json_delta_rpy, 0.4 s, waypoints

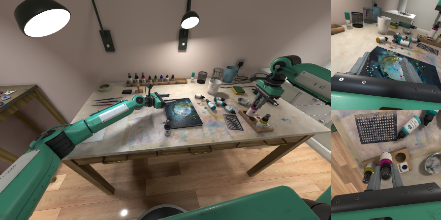R 500 -595 128, 1 1 -100, 97 -24 0, 22. L 697 -164 91, 26 -95 -18, -96 -27 0, 72. Base. Camera 137 -19 497, 74 -15 -66, -20 -98 0

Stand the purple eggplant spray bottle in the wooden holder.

{"right": {"position": {"x": -8.7, "y": -16.4, "z": -5.9}, "rotation": {"roll": -0.2, "pitch": 0.1, "yaw": 0.0}, "grip": 0.00}, "left": {"position": {"x": 0.2, "y": 0.1, "z": -0.1}}, "base": {"forward": -0.2, "left": -0.1, "turn_left": 0.0}}
